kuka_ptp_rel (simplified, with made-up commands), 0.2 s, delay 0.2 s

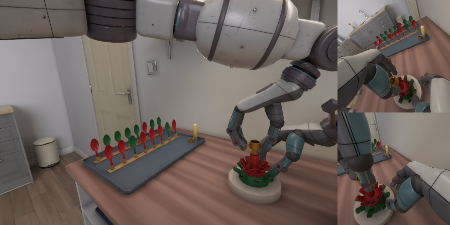R joints 87 22 -45 59 92 -76 -16, 857 -46 43, -44 38 -82, 66 75 -1, 40, tips 22 28 153, 34 88 154, 9 89 154. L joints 129 3 -114 65 100 -110 165, 793 -25 132, 0 0 -100, 31 -95 0, 35, tips 21 -30 154, 33 -86 154, 9 -85 155. Torso joints 415. Base. Camera 348 -147 323, 70 68 -23, 68 -73 -7

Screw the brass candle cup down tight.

R: GRIP(43.8)
L: PTP_REL {A1 -0.05, A2 -0.08, A3 0.01, A4 -0.11, A5 -0.02, A6 0.00, A7 -0.02}
L: GRIP(23.5)
L: SET_thumb({thumb_x 0.1, thumb_y -4.4, thumb_z 0.0})
L: SET_index({index_x 0.0, index_y 6.0, index_z 1.0})
L: SET_middle({middle_x 0.0, middle_y 4.5, middle_z 0.0})
